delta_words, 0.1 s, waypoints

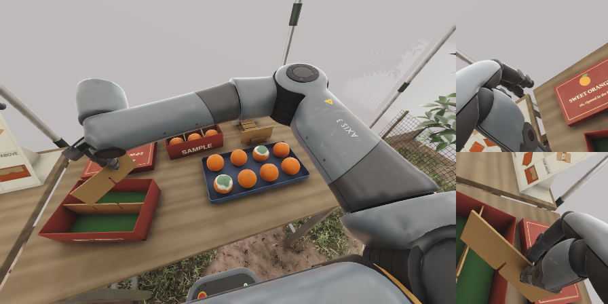R -329 338 269, 1 100 0, -95 1 31, 0, tips 17 39 124, 24 55 125, 6 53 125, -13 50 121. L -484 167 239, 0 100 1, 37 1 -93, 96, tips 17 13 122, 29 -106 123, 6 -107 125, -18 -107 121. Base. Head -12 47. Camera 505, 0 73 68, 100 0 0

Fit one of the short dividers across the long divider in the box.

R left 51 down 7 near 37 ccw 6t501508498i500495498m500497499r500499500 L near 1 tipaway 0
